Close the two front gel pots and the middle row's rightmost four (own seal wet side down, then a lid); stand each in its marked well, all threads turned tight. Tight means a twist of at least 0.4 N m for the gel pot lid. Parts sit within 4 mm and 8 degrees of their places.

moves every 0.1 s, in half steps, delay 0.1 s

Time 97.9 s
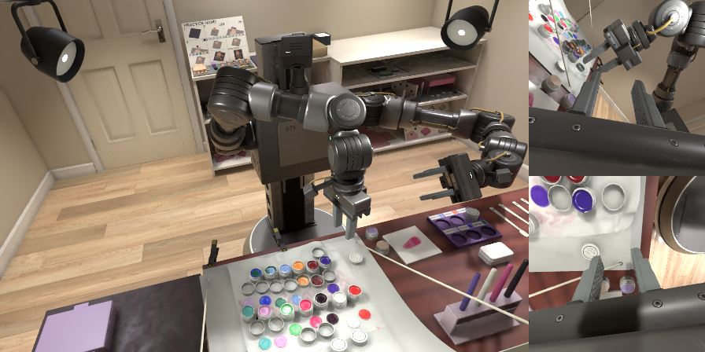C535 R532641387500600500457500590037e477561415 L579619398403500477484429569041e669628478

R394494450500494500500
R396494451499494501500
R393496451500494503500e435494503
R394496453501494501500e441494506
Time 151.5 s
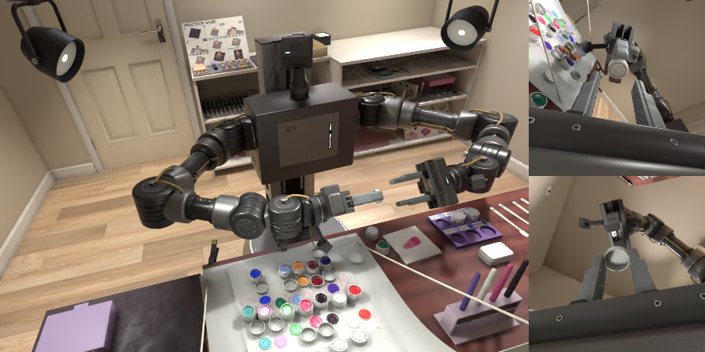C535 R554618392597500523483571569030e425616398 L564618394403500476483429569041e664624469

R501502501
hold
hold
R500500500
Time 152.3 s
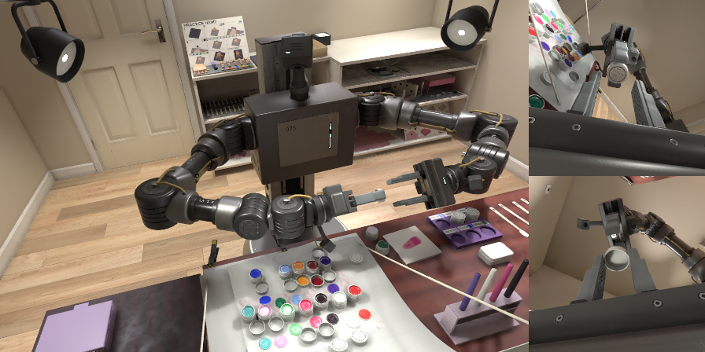C535 R555618392597500523483571569030e426617397 L561618393403500477484429569041e663625467

L461500492
L480500495
hold
hold
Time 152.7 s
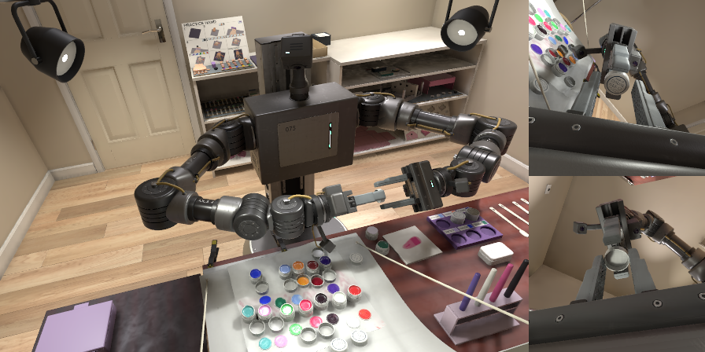C535 R555618392597500523484571569030e426617397 L554618392403500477484429569041e659625462

L500500500500500500460
hold
hold
hold
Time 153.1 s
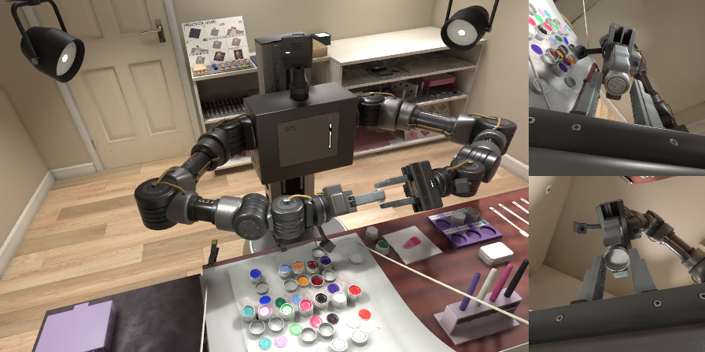C535 R555618392597500523484571569030e426617397 L554618392403500477484429569031e659625462

hold
hold
hold
hold
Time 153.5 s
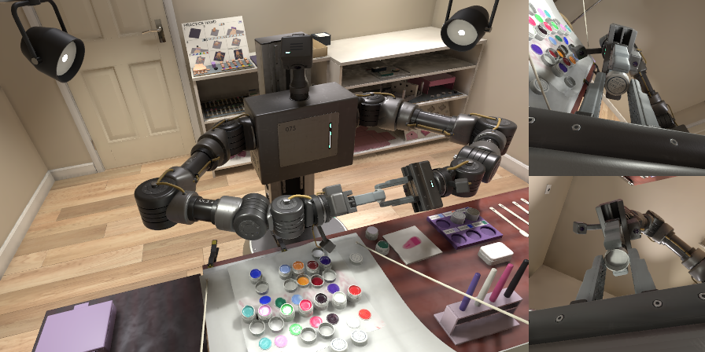C535 R555618392597500523483571569030e426617397 L554618392403500477484429569030e659625462

R500500500500500500511
hold
hold
hold
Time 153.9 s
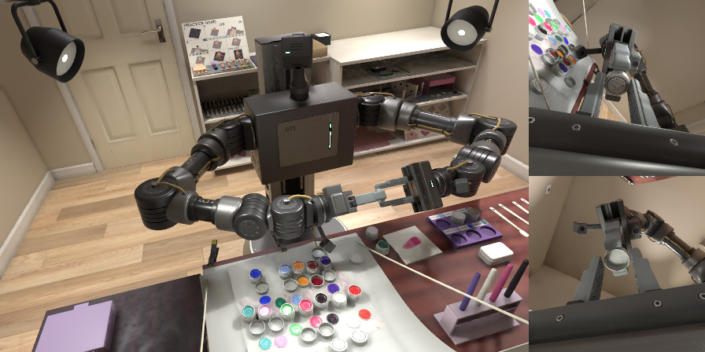C535 R555618392597500523484571569041e426617397 L554618392403500477484429569030e659625462

hold
hold
R489500498
R471500493
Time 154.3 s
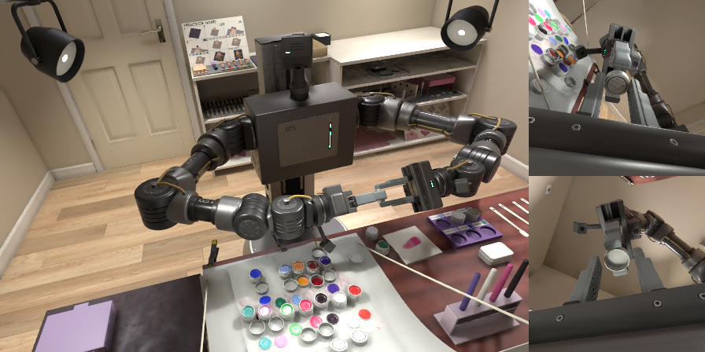C535 R555618392597500523483571569041e426617397 L554618392403500477484429569030e659625462

R451500491499500499500 L510502504504500490500
R437502489494500500500 L527508509506500473500
R436504493476502500500 L537516512510500453500
R448508498448504498500 L535528515515500436500e492376509
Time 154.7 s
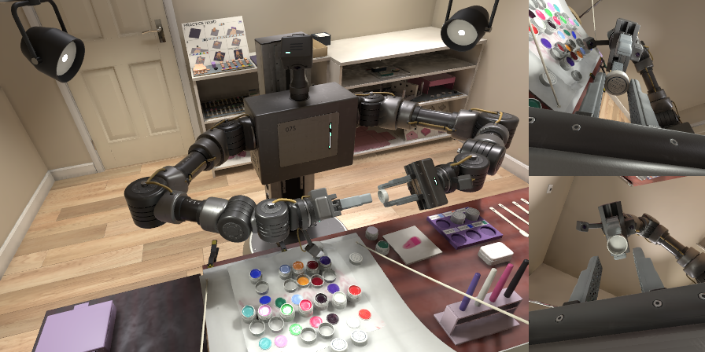C535 R543619390597501522484575564041e416617402 L559620393404516478473430566030e661617465

R463512505426506498500 L516536515518500424500
R469516507419508500500e464464524 L501540511517500421500
R471516508416508500500 L488542511519500420500
R472516513419508500500 L485538511517500421500
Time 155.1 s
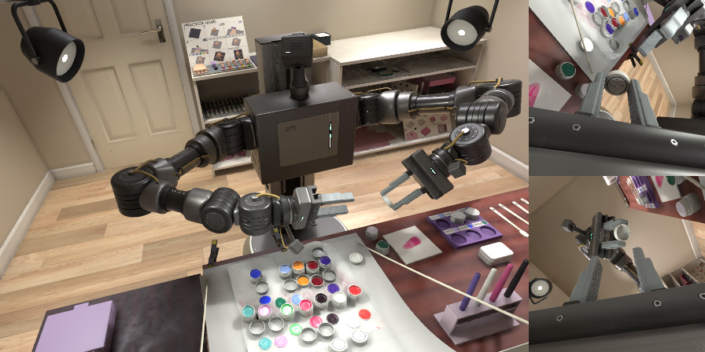C535 R537622391598509516487596524041e410613405 L561627395421559482444443559030e655596463

R474518514416508500500 L485534508516500420500e359366456
R477520517416508500500 L486532509517500418500e334376460
R480518517418508498500 L488532508519500420500e311396464
R481518518419508500500 L490532508517500421500e295422470
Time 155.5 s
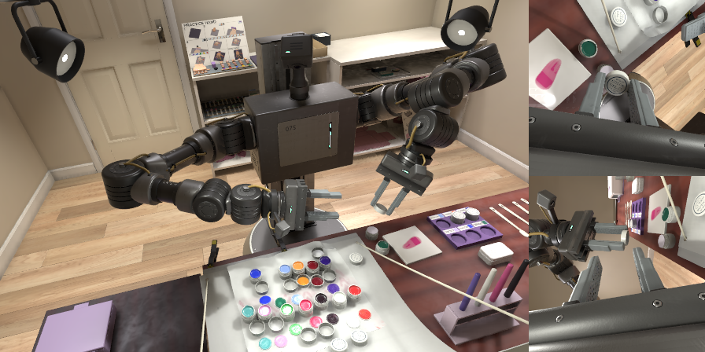C535 R532625394599514503488594468041e403610410 L558634397464593492420474554030e629571454

R483518519416508500500 L490532508514500437500
R483516519418508501500 L488536508507500463500
R484516521419508500500 L492534503502500486500
R487516520419506500500e479528514
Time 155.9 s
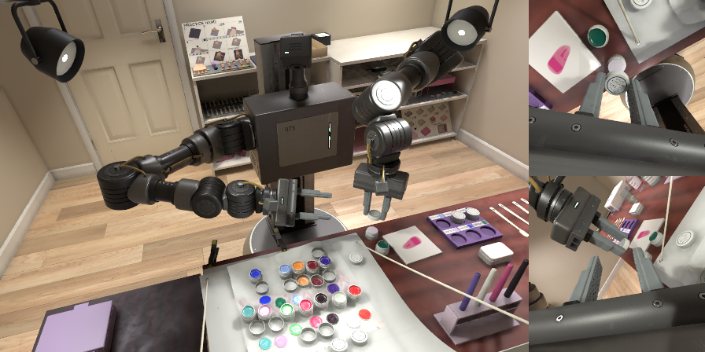C535 R528629397599511489485561422041e398613414 L556640399500600499415500552030e597561449

R484516521418506498500 L497506500
R483514522418506498500
R487512518436506499500
R493506510465504500500
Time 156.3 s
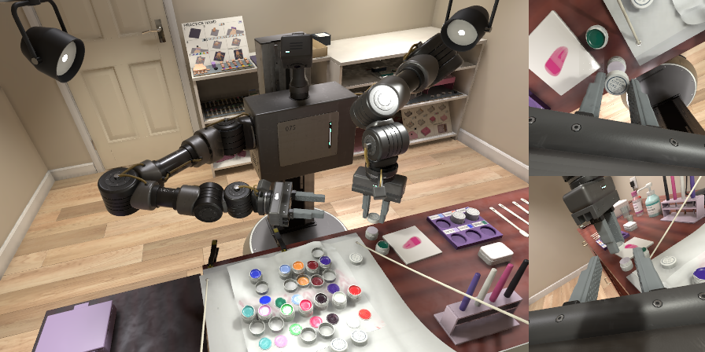C535 R525632402598502481481511402041e394621416 L556642399500600500415500552030e596562448

hold
hold
hold
L503510500510500509500
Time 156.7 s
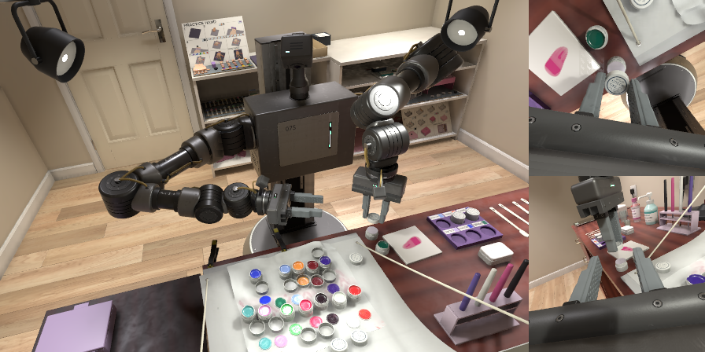C535 R524632402598500480480501402041e393623417 L556642399500600500415500552030e596562448

L503520500519500520500
R501500499 L504528498522500526500
L504526498521500524500
L501524499515500516500
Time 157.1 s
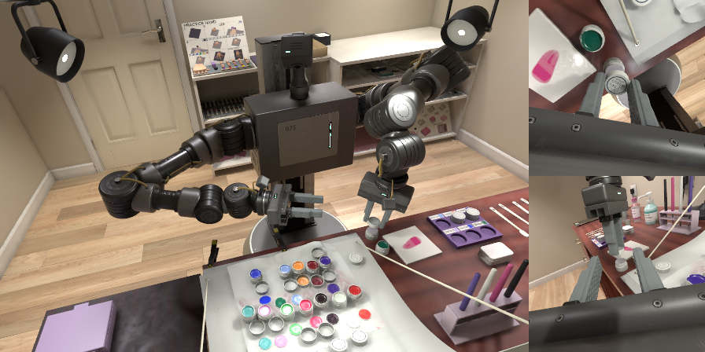C535 R524632402598500480480502402041e394623417 L556646398487598512416483552030e601567445

L501522499
L501518499
L503512500
L501506501
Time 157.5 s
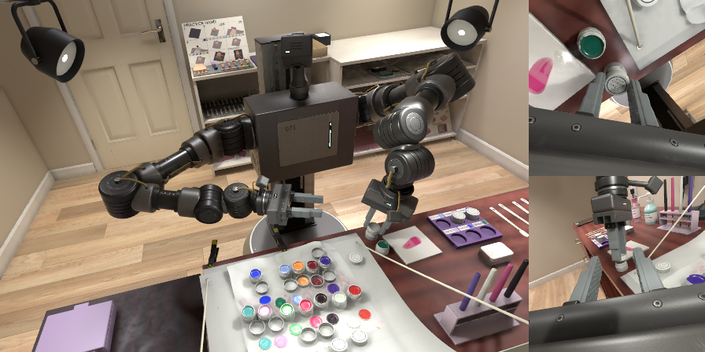C535 R524632402598500480480502402041e394623417 L557650398482597516417476551030e603572442

L499502501
L497500503
L497500503499500499500
L497502503493500493500
